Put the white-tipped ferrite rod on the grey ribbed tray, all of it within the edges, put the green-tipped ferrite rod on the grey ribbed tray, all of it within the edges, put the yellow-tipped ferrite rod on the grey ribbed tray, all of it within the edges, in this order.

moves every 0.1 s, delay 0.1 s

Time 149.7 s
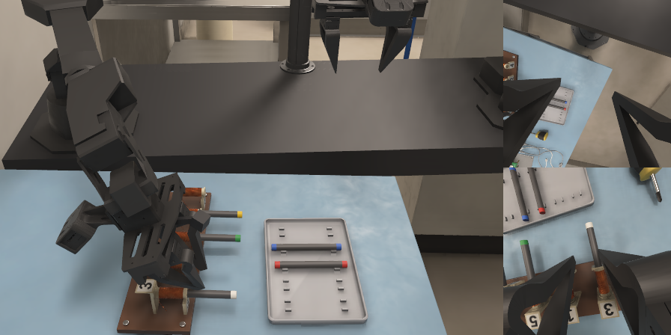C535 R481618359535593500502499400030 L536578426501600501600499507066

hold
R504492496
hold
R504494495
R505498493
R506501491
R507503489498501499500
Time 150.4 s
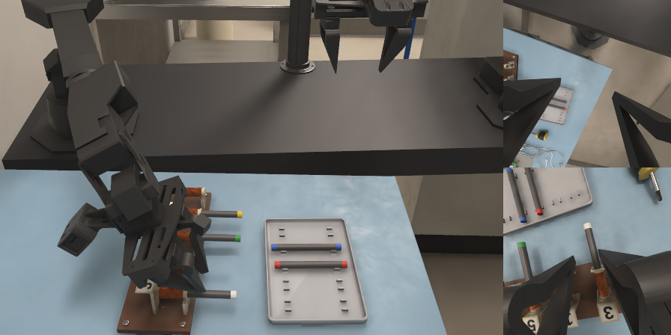C535 R482619359536593500501499400030 L536578426501600501600499507066

R507502489
R506500491
hold
hold
hold
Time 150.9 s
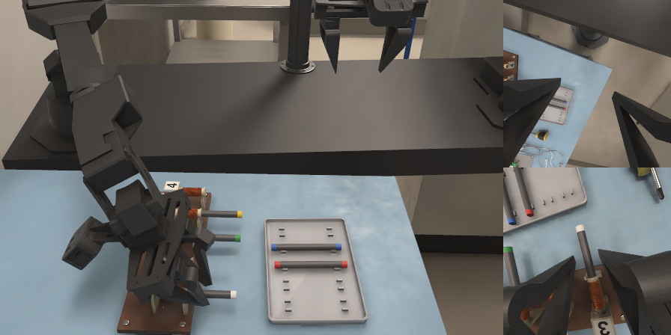C535 R483622357536593500500500400030 L536578426501600501600499507066

hold
R503492495498500499479
hold
R503492496
R503492497498500499497
hold
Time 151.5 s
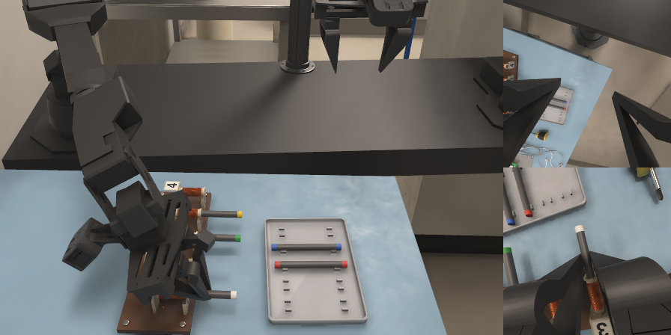C535 R483622356536593500500499400009 L536578426501600501600499507066

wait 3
R507491498
R511491500
R518491500
R524490500
R527491499499500499500
R528491499
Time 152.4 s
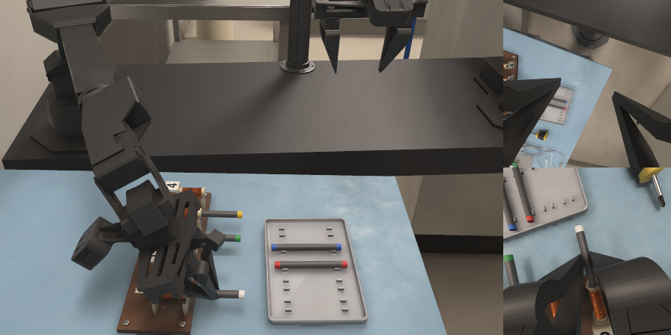C535 R486622356535594499500499400009 L536578426501600501600499507066

R528490499
R528487499
R528470500495499498500
R530455501492499497500
R540461506491498498500
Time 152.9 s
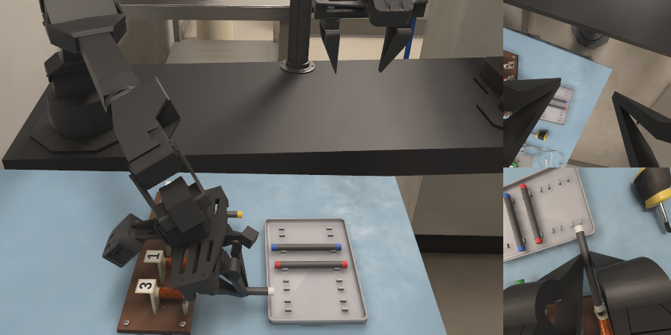C535 R495620357535594499500499400009 L536578426501600501600499507066

R552473511490498498500
R559487514490498499500
R558501512491497498500
R545511506493497499500
R531512499
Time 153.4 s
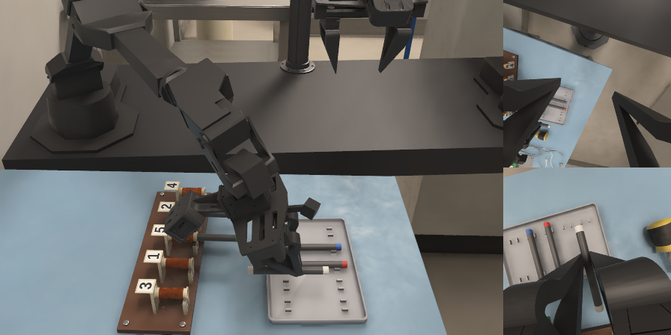C535 R513617362535593492503490401009 L536578426501600501600499507066

R518508495
R511504494497499498500
R507499494
R506495495
R506492496
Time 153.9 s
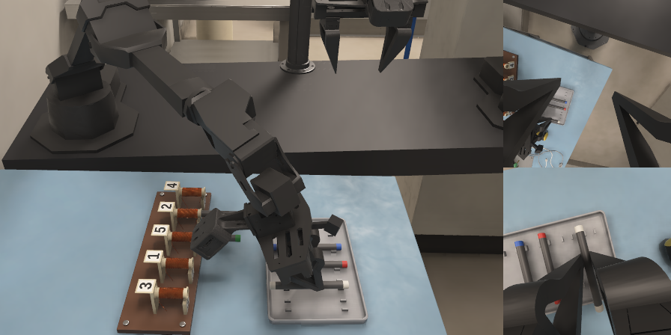C535 R518624362535593491505488401009 L536578426501600501600499507066

hold
hold
hold
R506493494498501498500
R507496491
R507500490499502498500
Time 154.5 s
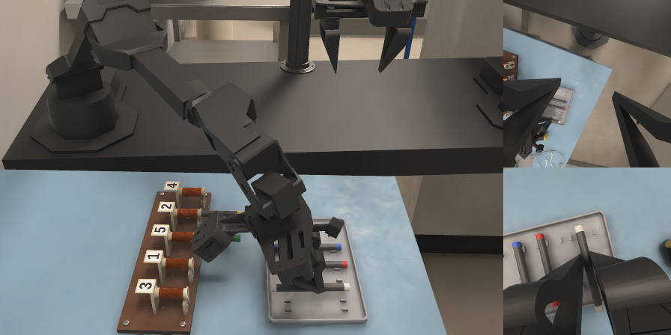C535 R519624361535593490505488401009 L536578426501600501600499507066

R507501490
R506499492499501498500
R505497494
hold
hold
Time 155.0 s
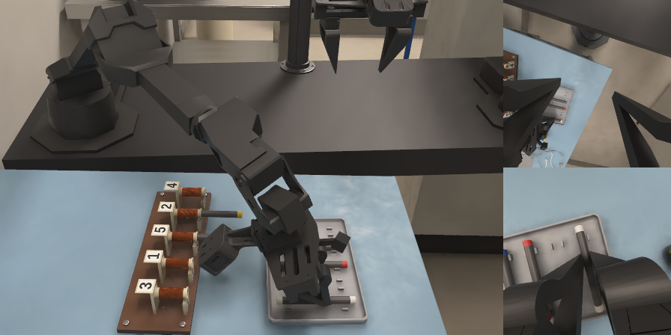C535 R521628359535593490503488401009 L536578426501600501600499507066

hold
R503490496498500498510
hold
hold
hold
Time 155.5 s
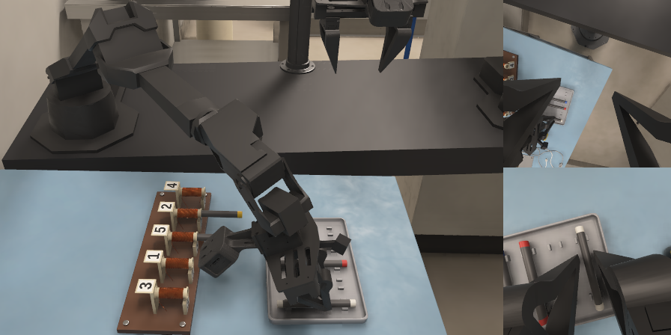C535 R521628359535593490503488401019 L536578426501600501600499507066

hold
hold
R503468497496500497500
R503446498495500497511
R497428503495501500500
R490415509496501503500
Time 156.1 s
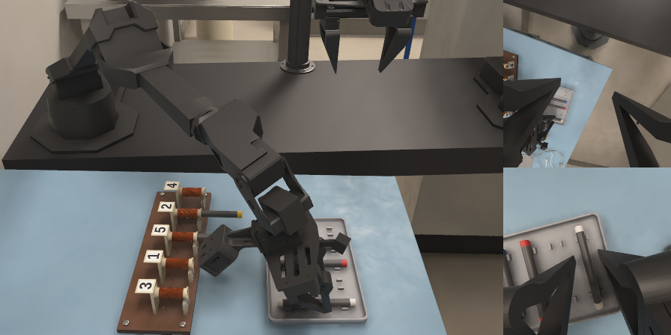C535 R520627359534594491503489401030 L536578426501600501600499507066

R476418518496502506500
R462431526497502509500
R449448533499502511500
R441459538500502512500
R436465540500502513500
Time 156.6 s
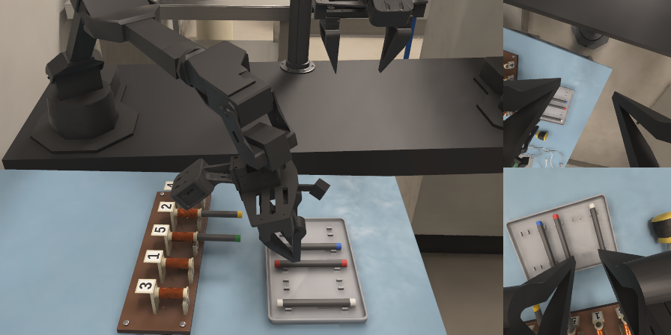C535 R508612368520598492503492400030 L536578426501600501600499507066

R434468540500502513500
R437474537499502512500
R444482532499502511500
R460500522500502509500
R477515510501502506500
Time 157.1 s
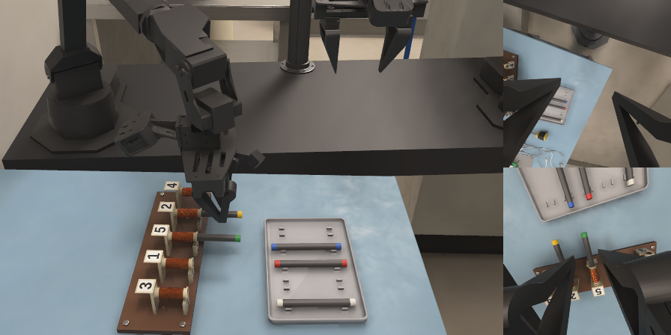C535 R484610382499600496502496400030 L536578426501600501600499507066

R491516501
R499509495
R502506494
R502503494498501500500
hold
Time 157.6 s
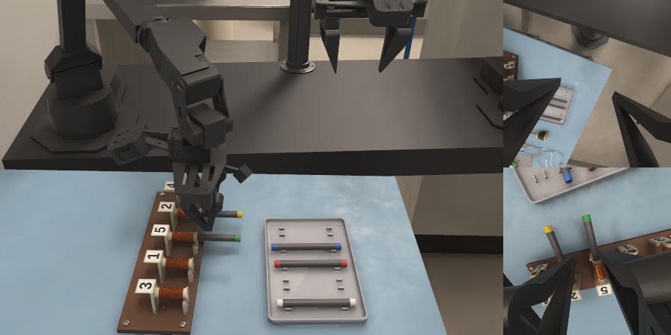C535 R480616383495600498501498400030 L536578426501600501600499507066

hold
hold
hold
R505499495
R507502493
R509505492
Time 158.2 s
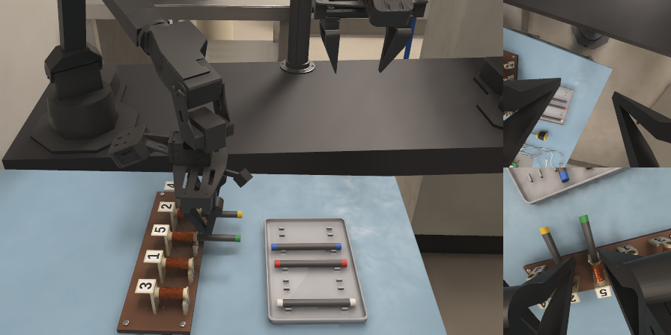C535 R481617382495600497501498400030 L536578426501600501600499507066

R510506491
R509504491
R507501492498499498500
hold
hold
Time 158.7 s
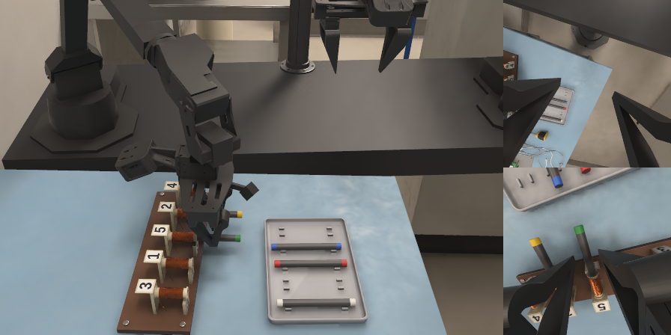C535 R483621381495600497501497400030 L536578426501600501600499507066

hold
hold
R503494496499500499479
hold
hold
R503494497499500499497
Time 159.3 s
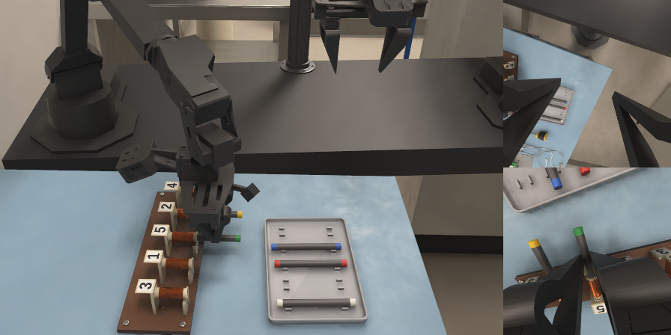C535 R483621380495600497501497400009 L536578426501600501600499507066

hold
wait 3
R507494499
R511493500
R517493500
R522492500
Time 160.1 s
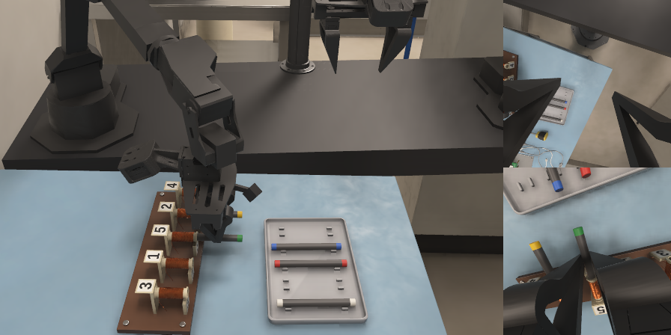C535 R484621381495600498501498400009 L536578426501600501600499507066

R525492499
R526492499
R526492499
R526491500
R526481501
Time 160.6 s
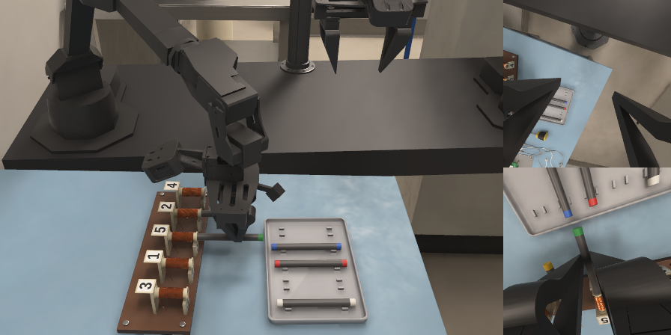C535 R492620381494600498501498400009 L536578426501600501600499507066

R528471505
R537471517498499499500
R546479530498498499500
R553493538498497499500
R553503537498497499500
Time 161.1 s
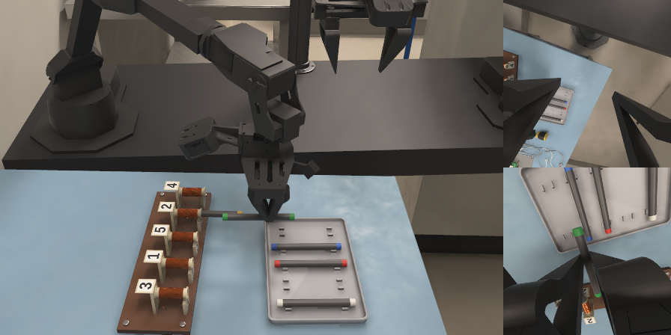C535 R504614386494600497501497400009 L536578426501600501600499507066

R543510525
R531513512498498498500
R519511502
R512507496
R509503495
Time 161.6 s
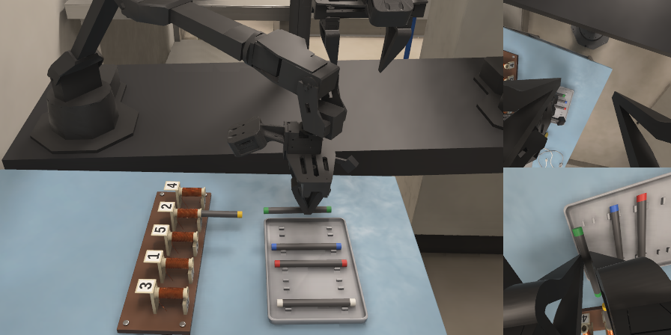C535 R516621395494600496504497400009 L536578426501600501600499507066

hold
hold
R505494497
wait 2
R505495496498500499500
R505498494498501499500
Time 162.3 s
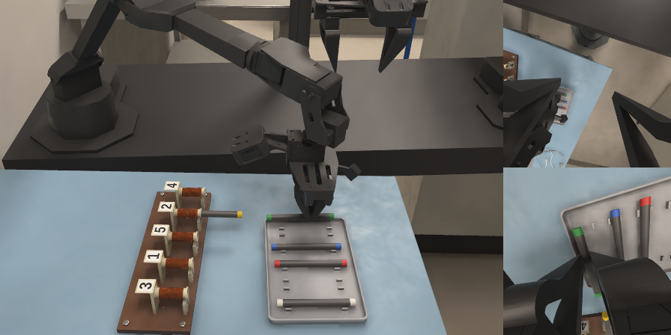C535 R517623394494600496504497400009 L536578426501600501600499507066

R506502492
R507504492499501500500
R507504492
R506501493
R505498494
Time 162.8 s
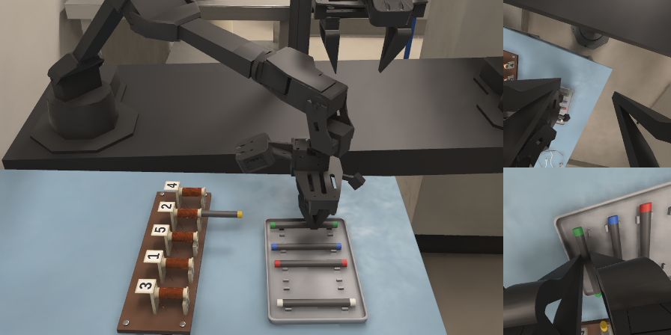C535 R519626393493600496504497400009 L536578426501600501600499507066

hold
R503494496
hold
hold
R501493497499501499510
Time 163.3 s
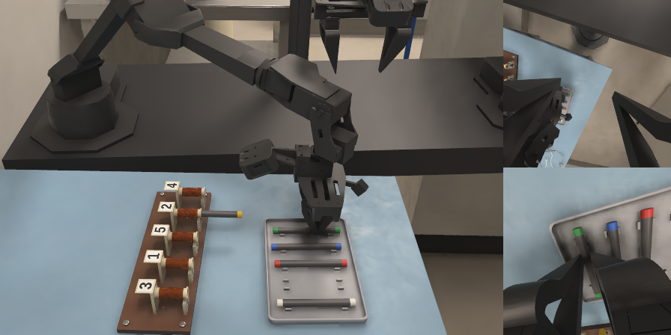C535 R520627392493600496504497400009 L536578426501600501600499507066

hold
hold
hold
hold
hold
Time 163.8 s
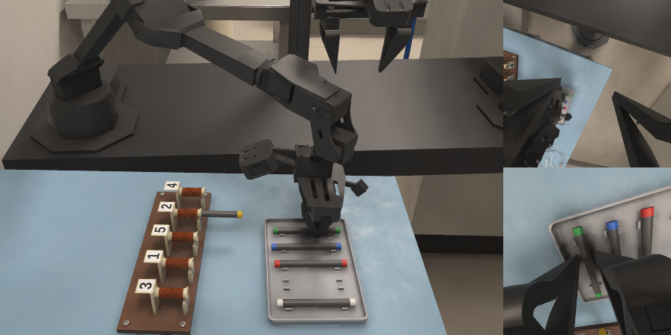C535 R519628392493600496504497400019 L536578426501600501600499507066

R504473496497500496500
R504454497496500494511
R500440500496500492500
R493428503496500489500
R477428505496500486500
R460439507497500486500
